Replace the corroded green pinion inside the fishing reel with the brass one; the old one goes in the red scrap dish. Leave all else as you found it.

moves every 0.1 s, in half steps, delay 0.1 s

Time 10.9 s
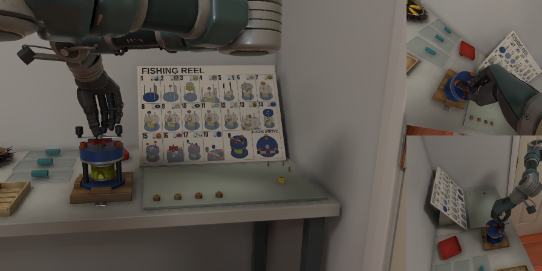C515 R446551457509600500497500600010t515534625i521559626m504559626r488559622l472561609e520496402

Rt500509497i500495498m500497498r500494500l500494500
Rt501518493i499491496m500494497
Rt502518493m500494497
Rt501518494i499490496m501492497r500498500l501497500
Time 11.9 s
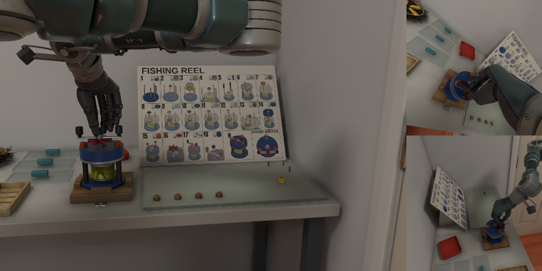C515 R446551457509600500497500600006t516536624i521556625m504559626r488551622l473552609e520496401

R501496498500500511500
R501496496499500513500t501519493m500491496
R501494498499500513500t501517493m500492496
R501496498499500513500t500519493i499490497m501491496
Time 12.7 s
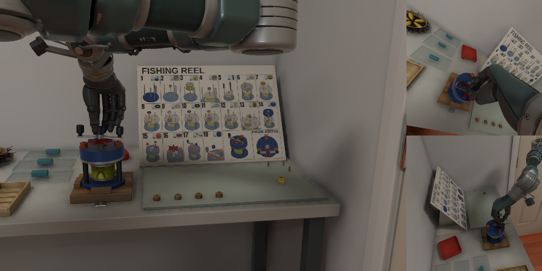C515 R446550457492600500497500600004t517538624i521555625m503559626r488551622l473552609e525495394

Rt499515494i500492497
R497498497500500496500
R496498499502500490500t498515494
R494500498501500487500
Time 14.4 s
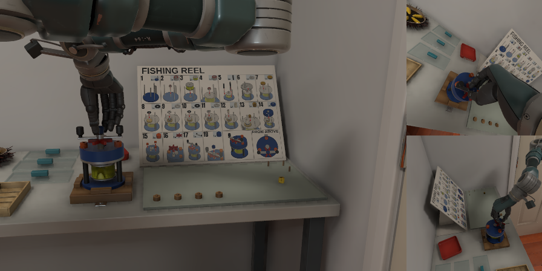C515 R446550457500600500497500600009t516535624i522556625m503561626r488553622l473555609e522496398

Rt499492500i500511500m501506499r500509499l500510500
Rt499494500i500508500m501504499r500509500
Rr500508500l500508500
Rl500505500
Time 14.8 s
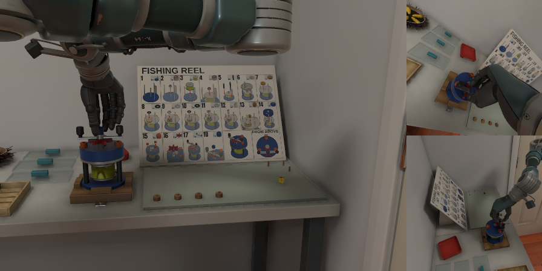C515 R446550457500600500497500600023t515528624i522566625m504567626r488562621l473563609e522496398

Rm500499500
Ri499500500
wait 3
Rt500499500i500502501m500501500
Rt500491502i501511503m500507501r500495498l500499500
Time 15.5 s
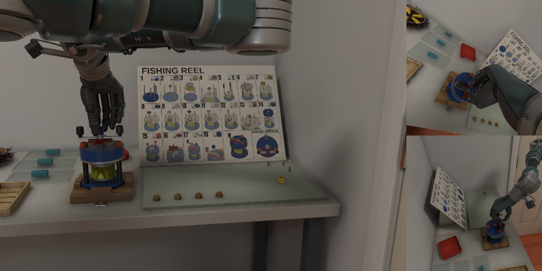C515 R446550457500600500497500600025t515527624i521567625m504566626r488567622l473568609e522496398

Rt500477502i502522502m501520502r501482485l503487495
Rt500467499i503531499m502531501r502472464l506475480
Rt500471497i502525497m502531499r502481455l506474462
Ri501516497m501520498r501495468l501486459
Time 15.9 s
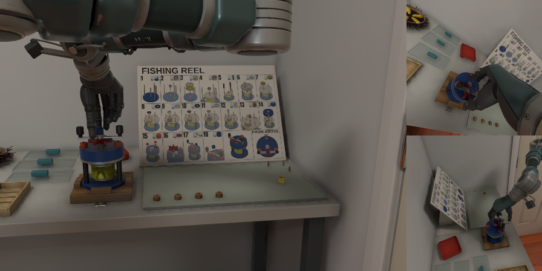C515 R446550457500600500497500600089t515495625i523600626m506598627r489539585l477541587e522496398

Rr500501483l501498474
Rr500500493l501501490
Rr500500498
Rt500509501i500494500m500495499r500500498l500500499
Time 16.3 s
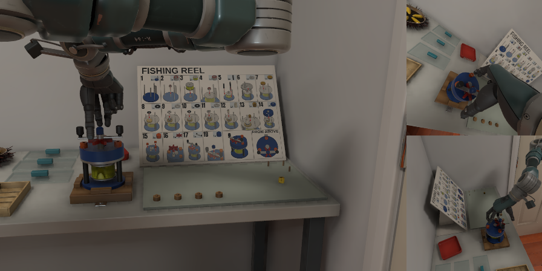C515 R446550457500600500497500600096t515488623i524604625m506606626r490540568l479539561e522496398

Rt500515501i500489500m500489499l500500499
R499498497t500514501i500488500m500489500
Rt500512500i500488500m500487500
Rt500513500i500487500m500488500
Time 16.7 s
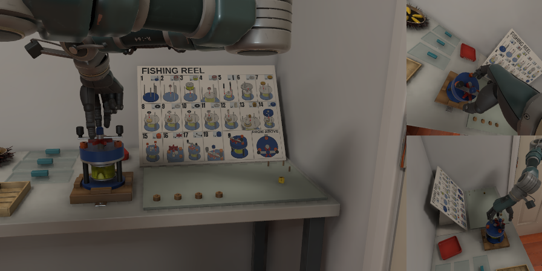C515 R447550457500600500497500600072t515505625i524590625m506593625r490540567l478539560e523495397

Rt500513500i500487500m500488500
Rt500512500i500488500m500488500
Rt500510500i500488500m500488500
Rt500509500i500488500m500488500
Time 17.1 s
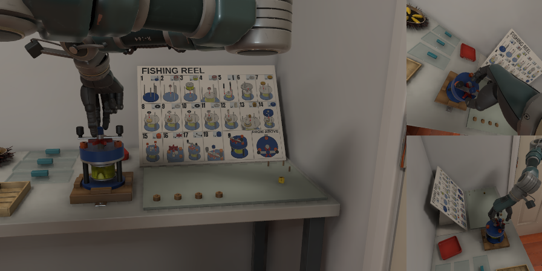C515 R446550457500600500497500600043t515519625i524575625m506579625r490540567l478539560e523495397

Rt500509500i500493500m500488500
Rt500503500i500495500m500495500
Rt500504500i500497500m500495500
Rt501505498i500497499m500497499r500500499
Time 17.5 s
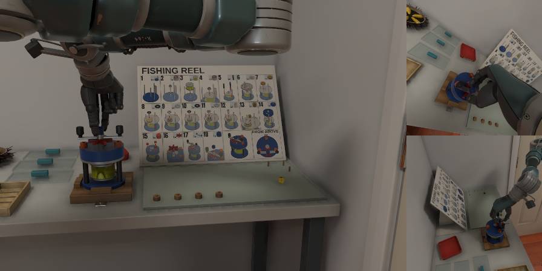C515 R446550457500600500497500600024t515527625i524565625m506566625r490540567l478539560e523495397

Rt502518495i499491498m500491497r500500497l500500498
Rt500504499i500498499m500498499r500500499l501500500
Rt501510497i499495498m500495498r500501498l501500499
Rt500506498i500498499r500500497l501500497
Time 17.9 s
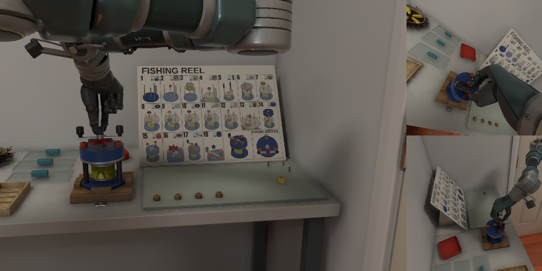C515 R446550457500600500497500600010t516536623i523559624m506562624r490540565l479539559e523495397

Ri500498500m500496499r500500497
Rt499504499i500500501r500500497
Rt499502500m500497500r500500497l501501498
Rt499500501i500501501m500498500l501501498
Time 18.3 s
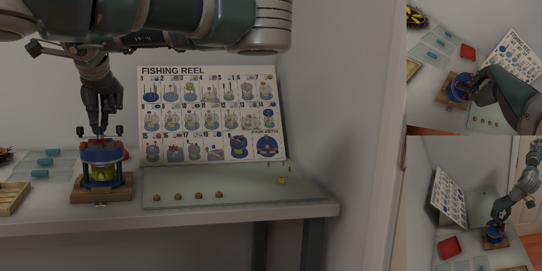C515 R446550457500600500497500600009t516536623i523558624m506562624r490540561l479539555e523495397

R500498500t499499501r500501498l500501498
hold
R501500498r500501500
Rt499500500m500499500r500501502l500500502
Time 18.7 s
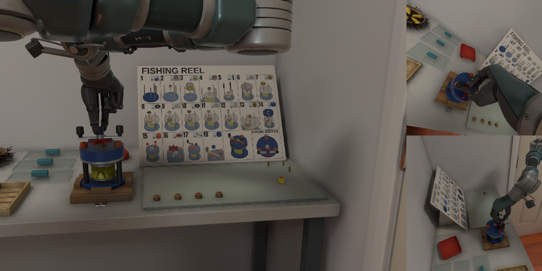C515 R447550458500600500497500600011t516534624i523559625m506561625r490541559l479540553e523495397

hold
Ri500501500r500500503l500499503
hold
Rm500500501
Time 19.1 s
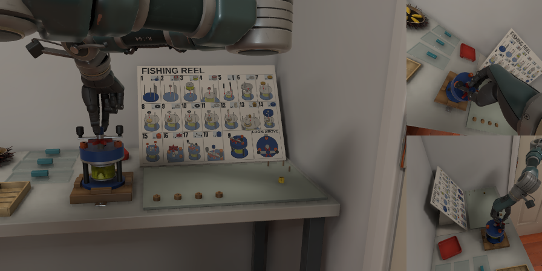C515 R447550458500600500497500600012t515533624i523560625m506561625r490541562l478540556e523495397

R499498497t499500500r500500501l501500501
R501498498r500500501
Rm500499499
Rr500500501l500500501
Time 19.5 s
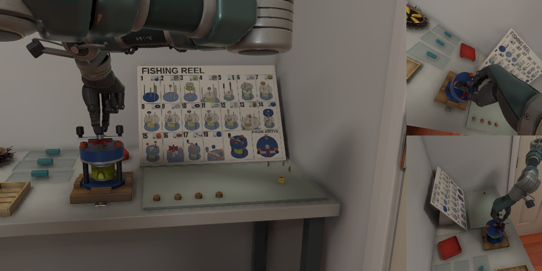C515 R447550458500600500497500600013t515533624i523560625m506561626r490541563l479539557e523495397

hold
hold
hold
Rt501504499i500498500m500498500
R499500497t501506498i500497499m500498499r500500497l500500498
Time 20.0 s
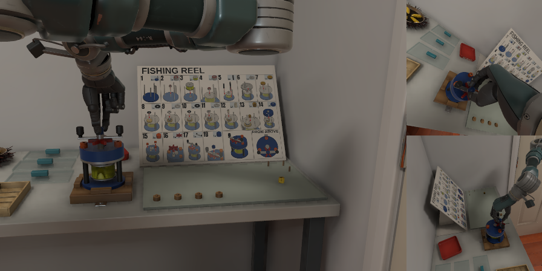C515 R447550458500600500497500600012t515533624i523560625m506561625r490541564l479539558e523495397

Rm500498499
Rm500498499l501500498
Rr500500497l501501498
Rl501501498
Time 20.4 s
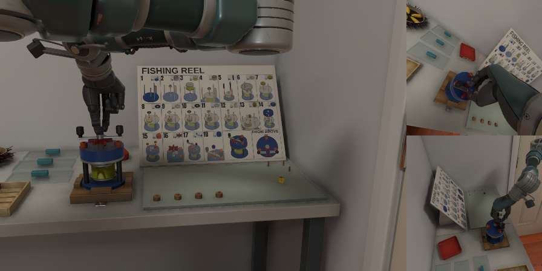C515 R447550458500600500497500600010t515535623i523559624m506560625r490541561l479539556e523495397

Rr500501497l500500498
Rl500500498
hold
hold
R498496499
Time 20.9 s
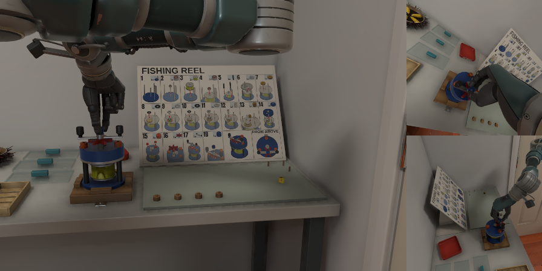C515 R447550458500600500497500600010t515535623i523559624m506560625r491542558l479540553e523495397

R498492499
R496490499
Rt500505499r499501499l500501499
hold
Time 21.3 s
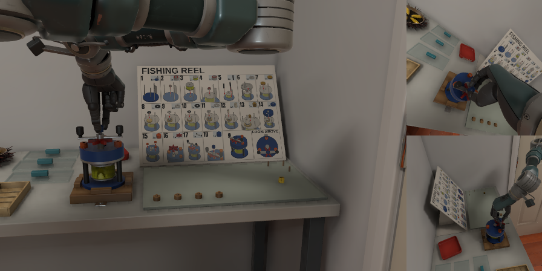C515 R447549458500600500497500600010t515534624i523559624m506559624r490542558l479541552e523495397

R499498497i500497500
hold
hold
hold
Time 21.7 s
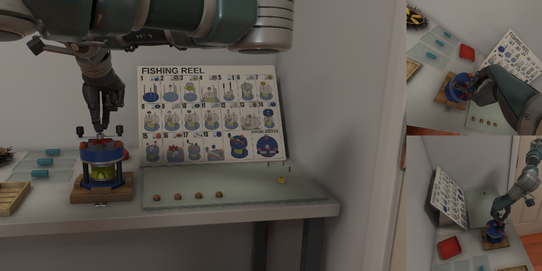C515 R447549458500600500497500600010t515535624i524559625m506560625r490542557l478541552e523495397

hold
hold
R499486497
R503472499
R521460502500502500500
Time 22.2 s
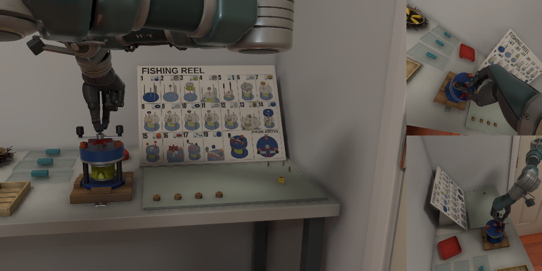C515 R447547458500600500497500600010t515535624i524559625m506560625r490542557l478541552e523494397

R545458505500506500500
R579472512500512500500
R601490517500518500500
R612510517500522500500
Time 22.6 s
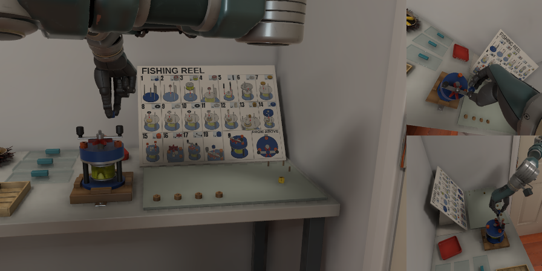C515 R459541460500600500503500600010t515535624i524559625m506560625r490542557l478541552e528491387

R609520518500522500500
R607532517501524498500
R605542518501526498500
R601554517500526500500
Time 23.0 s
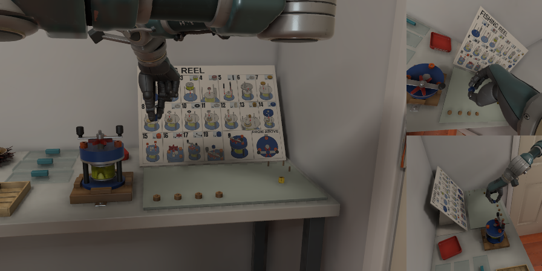C515 R482546463500600500519500598010t515535624i524559625m506560625r490542557l478541552e532490376

R597558515500526500500
R595562515501524498500
R595560515503524499500
R595562515503524499500i499496499
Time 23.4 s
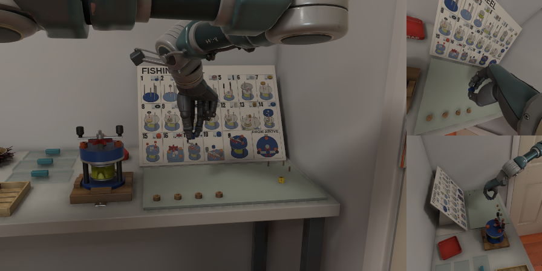C515 R502558467500600499536500593010t515535624i524559625m506560625r490542557l478541552e533491373

R594562514500522500500
R587566514500520500500
R579570512501518498500
R553568506
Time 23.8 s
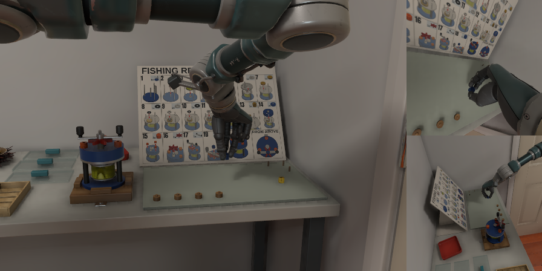C515 R521571470500600499549501587009t515535624i524558625m506560625r490542557l478541552e532493375

R527560502
R507544499e494508519
R501528498t501503499i499498499m500499500r500500501l500500501
R498510499
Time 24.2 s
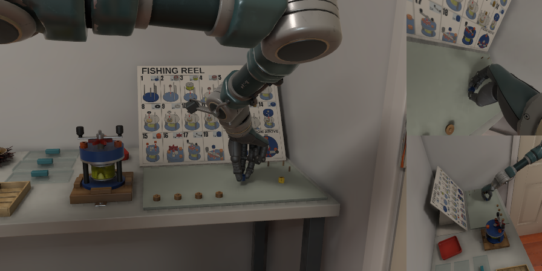C515 R527583471500600500552500586009t515534624i524558625m506560625r490542557l478541552e531495379

Rr500499502
Rl501499501
hold
hold
hold
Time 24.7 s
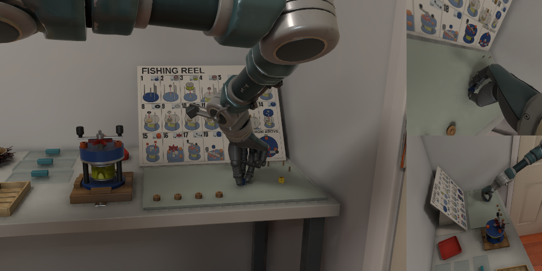C515 R527584471501600500552500585010t515534624i523558625m506560625r490541559l479540554e531495379

hold
Rt500502500i500499500
Rt499500500i500499500m500499500
Rt500499500i500501500m500501500
Rt500498500i500502500m500502500
Rt501498500i500503500m500503500
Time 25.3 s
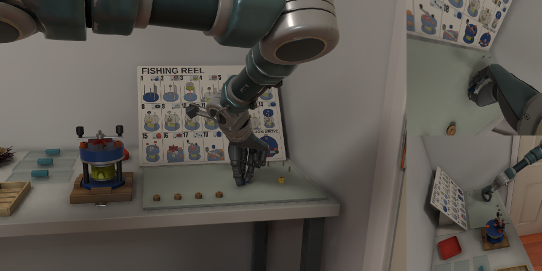C515 R527584471501600500552500585012t515533624i523559625m506560625r490541559l479540554e531495379

Rt500498500i500503500m500503500
Rt500498500i500503500m500503500r500500502l500500502
Rt500498500i500503500r500498503l500499504
Rr500498504
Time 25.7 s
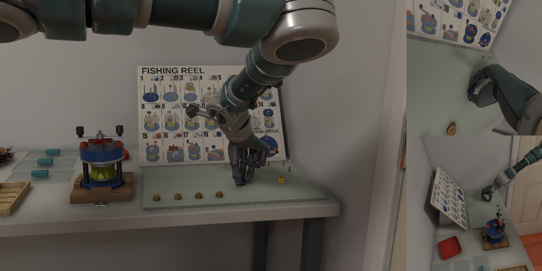C515 R527584471501600500552500585018t515530624i523563625m506564625r490541561l478540555e531495379

Rl501499503
Rr500500502
Rr500500502l500500502
R497494497l500500501
R497486497r500501501
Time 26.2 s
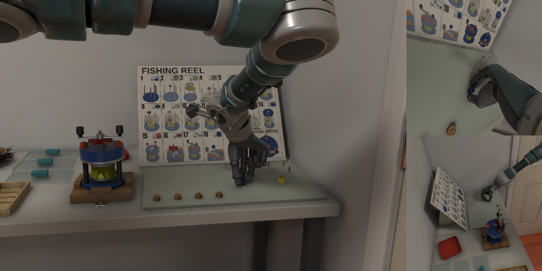C515 R527584471501600500552500585020t515529624i523565625m506564625r490539565l478539559e531495379

R498472499r500501501
R498458499
R499460497
R497478497
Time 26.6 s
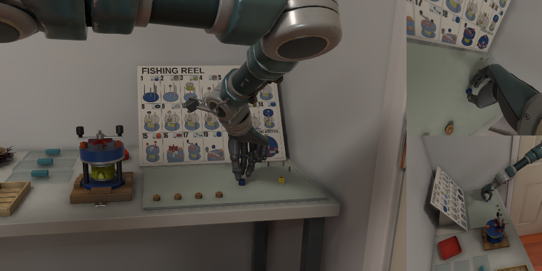C515 R527578471501600500552500585020t515529624i523565625m506564625r490540566l479539559e532493376

hold
hold
hold
R479480494
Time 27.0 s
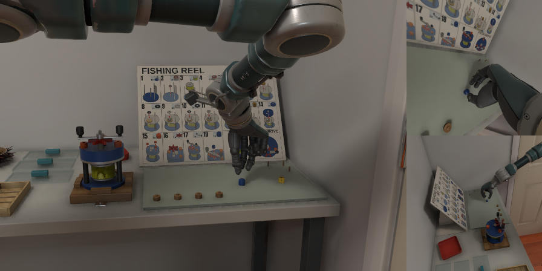C515 R527577471501600500552500585020t515529624i523565625m506564625r490540566l479539559e532493376

R457458489500502500500
R434438486
R422428484500502500500
R414422485500502500500
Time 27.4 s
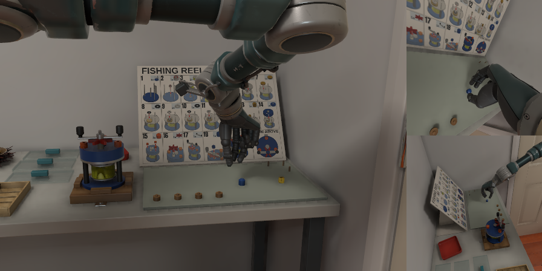C515 R520570470501600500553500585020t515529624i523565625m506564625r490540566l479539559e533492375

R412420482500504500500
R412420482
R412420482
R407426484500502500500
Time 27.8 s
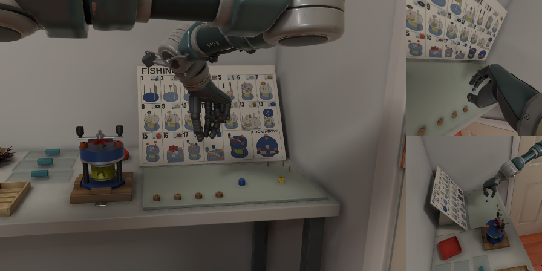C515 R501552467501600501555499584020t515529624i523565625m506564625r490540566l479539559e532491377

R402434482500504500500
R393450481e477498562
R390464479498502499500
R386478478498502499500
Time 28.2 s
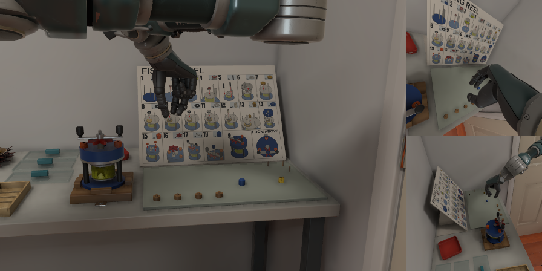C515 R483541464500600501556499583020t515529624i523565625m506564625r490540566l479539559e529491385

R389494477
R409518480500502500500
R435534485
R465530490
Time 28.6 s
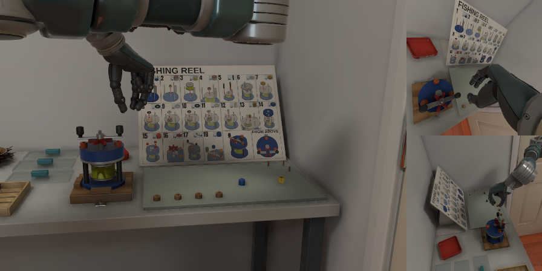C515 R460541460501600500558499582020t515529624i523565625m506564625r490540566l479539559e519494403

hold
hold
hold
hold
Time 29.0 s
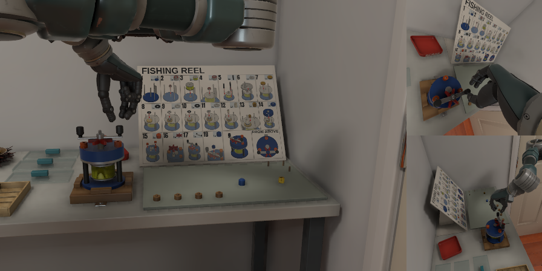C515 R458543459501600500558499582020t515529624i523565625m506564625r490540566l479539559e518494404

hold
hold
R497516497
R495534496500498500500
R497540497
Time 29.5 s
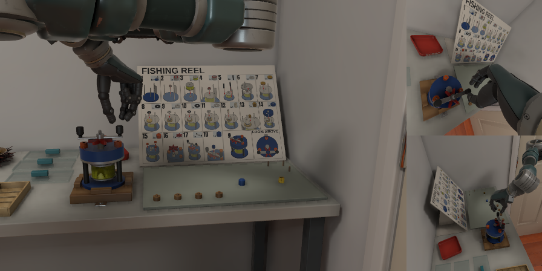C515 R457547459501600500557500582020t515529624i523565625m506564625r490540566l479539559e518495404

R499532497
R499518497
hold
hold
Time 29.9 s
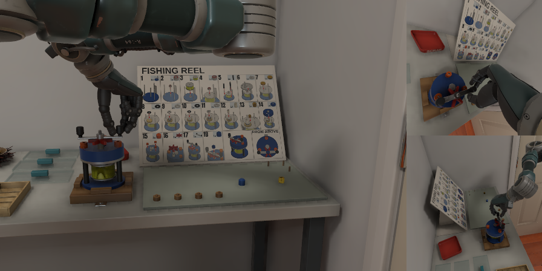C515 R457551459501600500557500582020t515529624i523565625m506564625r490540566l479539559e518497404

R497498497
Rt500502500i500498500m500498500
Rt500504500i500495500m500496500
Rm500496500
Rt500504500i500495500m500495500
Rt500503500i500495500m500495500
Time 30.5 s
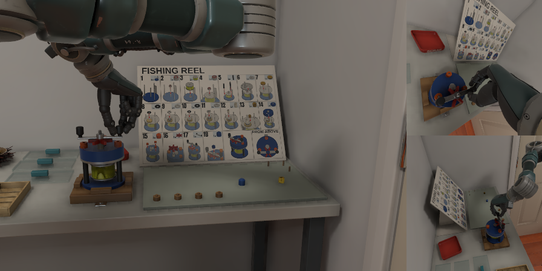C515 R457551459501600500557500582012t515533624i523559625m506560625r490540566l479539559e518497404

Rt500501500i500495500m501500500
Rt500499500i500495500m500501500
Rt500505499i500498499m500497499
Rt501512497i499497498m499493498r500500497l500501498
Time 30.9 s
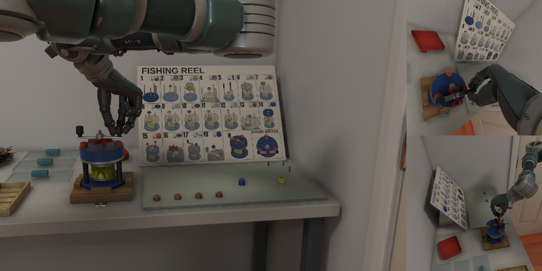C515 R457551459501600500557500582010t515533624i524555626m506560626r490540566l479539559e518497404

Rm500494498l501500497
Rt502512496m500494497r500500497l501501497
Ri499496499m500493497r500500497l501501498
Rr500500497l501501498
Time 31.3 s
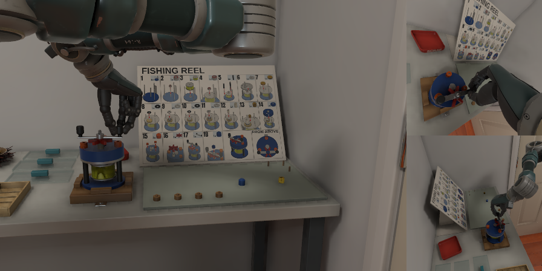C515 R457551459501600500557500582008t515535624i523556625m507559626r490540562l479540556e518497404

Rm499493497r500500497l500500498
Rr500500497l500500498
hold
Rr500501498l500501498
R499496497
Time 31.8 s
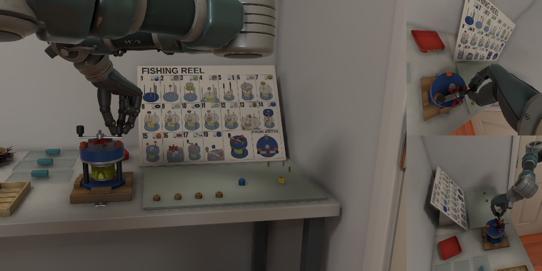C515 R457551459501600500557500582007t515535624i523555625m506559626r490540559l479540553e518497404

R499488497
R498478499t501511497r500501498l500501499
R498470499
R498468499
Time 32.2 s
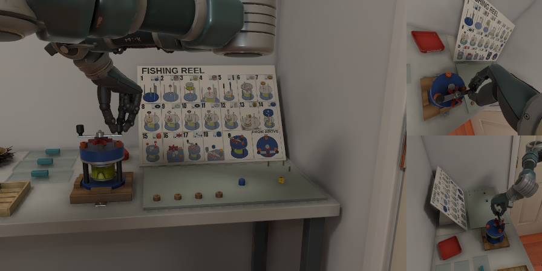C515 R457548459501600500557500582008t515534624i523555625m506559625r490542557l478542552e518496404

R499478497r499502499
hold
R497498497t501513496i499496498m500493497
Rt501514495i499495498m500492497
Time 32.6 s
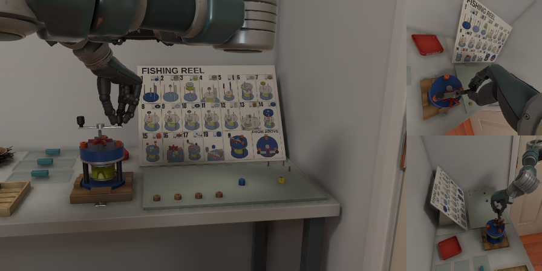C515 R457545459501600500557500582007t515535624i523555625m506559625r490543556l478542551e518495404

Rt501516494i499494497m500491496
hold
hold
R508484501
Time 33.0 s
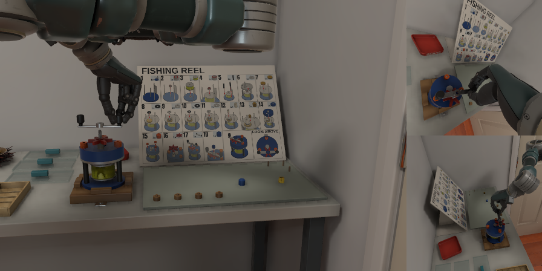C515 R457545459501600500557500582006t516536624i524555624m507559625r490543556l478542551e518495404

R523474507
R555476520
R583490529
R600502536500502500500t499512496i499496499m499492496
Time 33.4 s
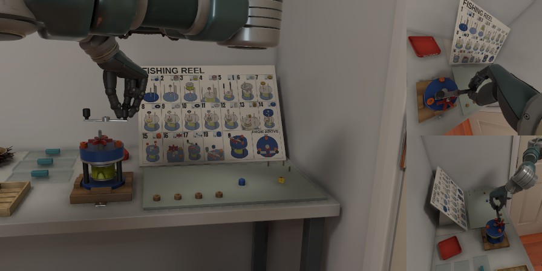C515 R465541462501600500557500582006t516536624i524555624m507559625r490543556l478542551e523493397

R604510537t499510497i499497500m499493497
R601520539i499497499
R601528539502502501500t499512496i499496498m500492496
R598538535t500514495i499495498m500491496
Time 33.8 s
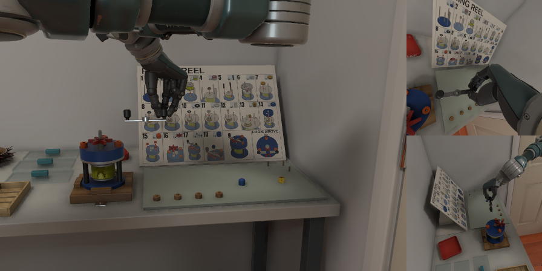C515 R486544470500600499558500582007t515535624i523555625m506559625r490543556l478542551e528492387

R596546534t500516494
R594552534
R592552533i499495498e502502494
R592552533m499490496e499502502
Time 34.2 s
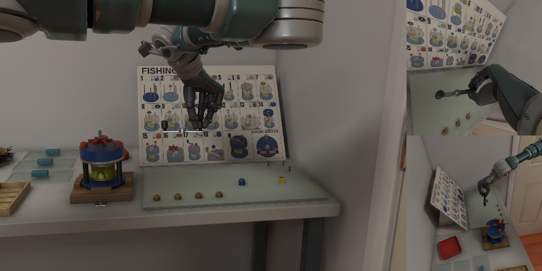C515 R504553477500600500558500581006t516536624i524555625m506559625r490543556l478542551e530493384

R592552533503502499500e496506509
R592554533e493510519
R590554534500502500500e488516525
R584556532
